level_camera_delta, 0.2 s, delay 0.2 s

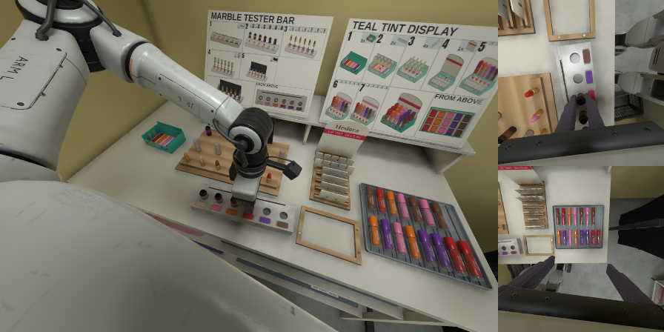R 438 203 86, 0 100 0, 88 0 -47, 128. L 3 439 232, 0 100 0, -25 0 -97, 21. Base. Head 28 49. Camera 1335, 0 76 65, 100 0 0

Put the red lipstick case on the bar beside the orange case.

R500500500 L500500500500500500515 B500500500
